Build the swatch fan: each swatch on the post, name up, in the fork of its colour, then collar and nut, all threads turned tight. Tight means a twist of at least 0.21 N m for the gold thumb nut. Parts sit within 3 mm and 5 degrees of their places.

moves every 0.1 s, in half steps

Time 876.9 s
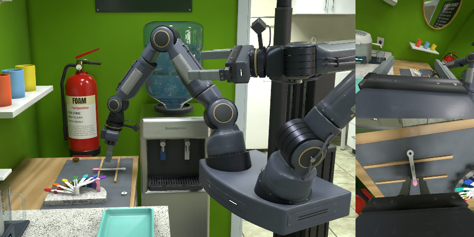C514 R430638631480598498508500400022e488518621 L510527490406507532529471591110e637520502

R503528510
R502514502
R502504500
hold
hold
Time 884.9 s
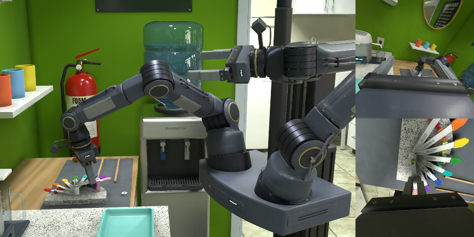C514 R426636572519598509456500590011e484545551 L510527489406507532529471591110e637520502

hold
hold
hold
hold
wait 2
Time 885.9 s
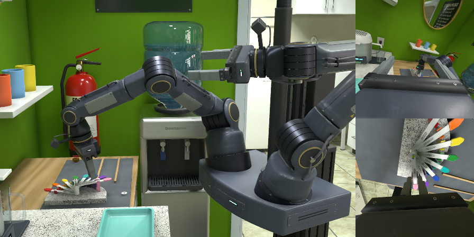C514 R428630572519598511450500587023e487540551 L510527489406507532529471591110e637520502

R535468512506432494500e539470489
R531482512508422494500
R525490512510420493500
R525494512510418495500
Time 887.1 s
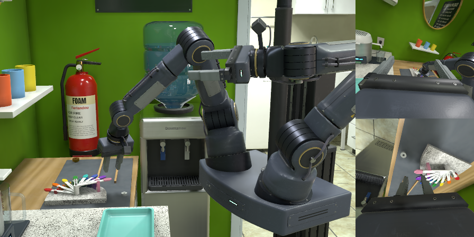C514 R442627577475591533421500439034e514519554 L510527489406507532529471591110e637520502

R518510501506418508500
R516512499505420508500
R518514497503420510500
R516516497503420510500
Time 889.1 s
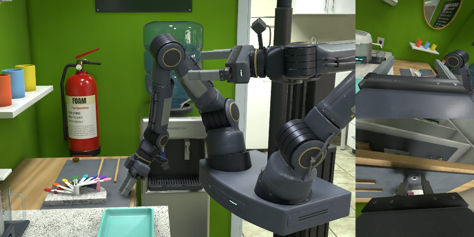C514 R451648575449584482534500406034e492525564 L510527489406507532529471591110e637520502

hold
hold
R502500502500500502466
hold
R502500500500500500500
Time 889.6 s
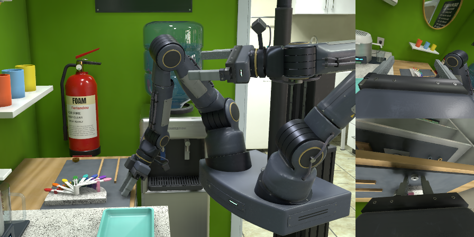C514 R451649576448584482534500406026e491526563 L510527489406507532529471591110e637520502

R500498500
hold
hold
hold
hold
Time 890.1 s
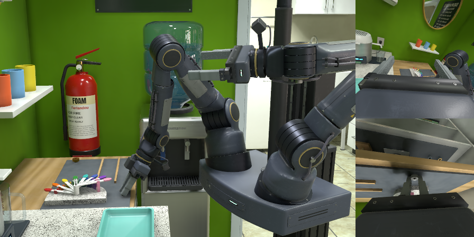C514 R451648575449584482534500406018e492525563 L510527489406507532529471591110e637520502

R502484502
R502464502
R500436500
R494416498
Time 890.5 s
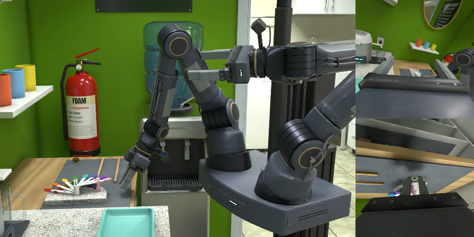C514 R451639575449584481534500406018e497518570 L510527489406507532529471591110e637520502

R480408495
R463414492
R443426486
R427440481
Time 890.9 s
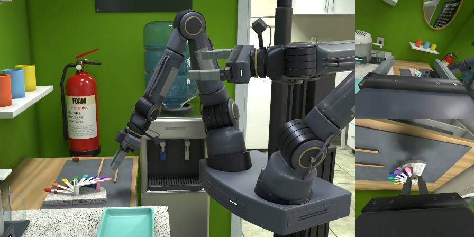C514 R441622573449584482534500406018e509505591 L511527489406507532529471591110e637520502

R414456477
R410472478
R408490476
R410506476
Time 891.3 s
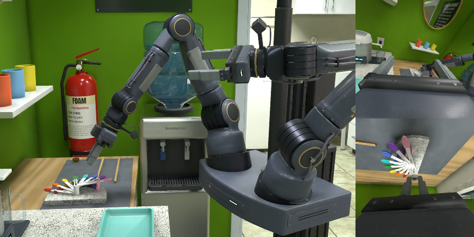C514 R422618568449584482534500406018e500508601 L510527489406507532529471591110e637520502

R426524479
R447534485
R471532492
R488524497
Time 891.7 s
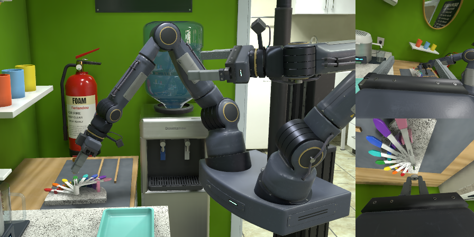C514 R412624565449584482534500406018e489515598 L510528489406507532529471591110e637520502

R498512500
R502504502
hold
hold
R502508500
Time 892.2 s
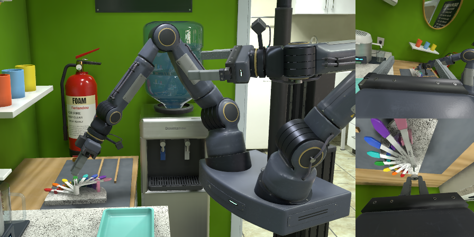C514 R412625565449584482534500406018e488516597 L510527489406507532529471591110e637520502

R502516500
R502518502
R502514502
R502508502
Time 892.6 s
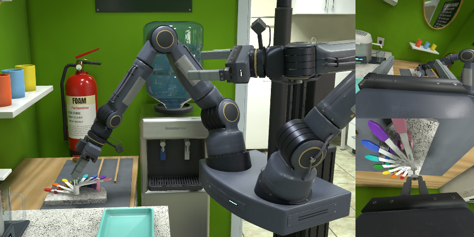C514 R412629565449584482534500406018e486518595 L510527489406507532529471591110e637520502

R502504500
R502504500
R500504500
hold
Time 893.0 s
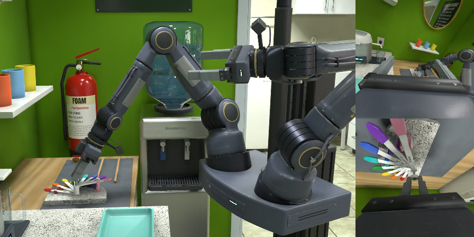C514 R412630565449584482534500406018e486518594 L510527489406507532529471591110e637520502

R502500502
hold
hold
R502504500
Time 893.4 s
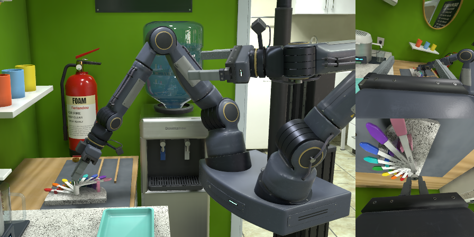C514 R412630565449584482534500406018e485518594 L510527489406507532529471591110e637520502

R500508500
R500510500
R498508500
R502506502
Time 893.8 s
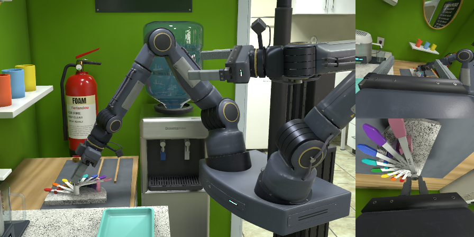C514 R412633565449584482534500406018e484520592 L510527489406507532529471591110e637520502

R506502504
R506500502
R502500498
R500500500
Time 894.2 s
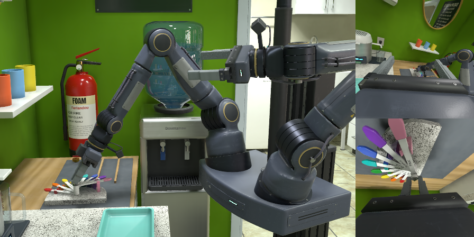C514 R412633565448584482534500406018e484520591 L510527489406507532529471591110e637520502

R500500504
R500502504
R502504502
R502502500
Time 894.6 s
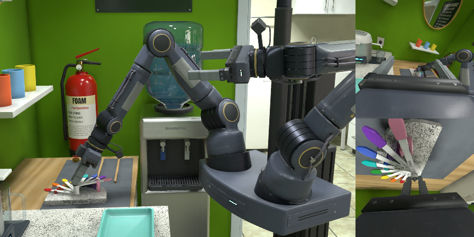C514 R412634565449584482534500406018e484520592 L510527489406507532529471591110e637520502

hold
hold
hold
R502500502
R502502502
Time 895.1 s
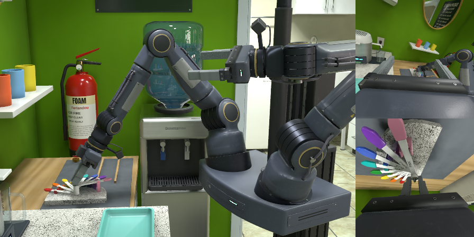C514 R412634565449584482534500406018e484520591 L510527489406507532529471591110e637520502

R502504502500500500510
hold
hold
hold
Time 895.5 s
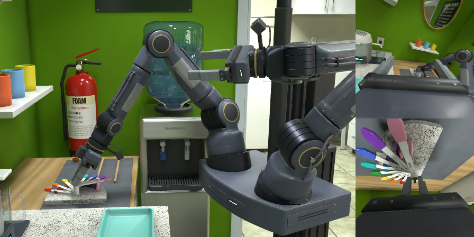C514 R412635565449584482534500406022e483520591 L510527489406507532529471591110e637520502

hold
hold
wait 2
R502480500
R500460504500500500516
